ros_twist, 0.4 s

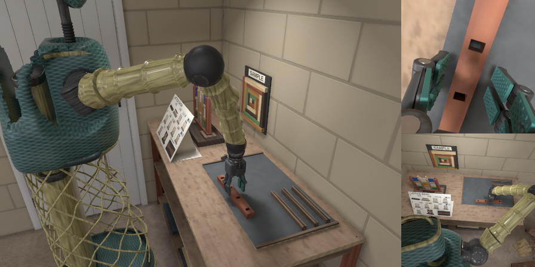R 630 -396 865, 0 0 -100, 100 2 0, 58. Base. Camera 125 -1334 1670, 31 84 -44, 94 -35 -2

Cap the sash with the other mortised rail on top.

twist: {linear: {x: 0.000, y: -0.002, z: -0.071}, angular: {x: 0.00, y: 0.00, z: 0.00}}
gripper: {position: 0.058}
cmd_vel: {linear: {x: 0.000, y: 0.000}, angular: {z: 0.000}}
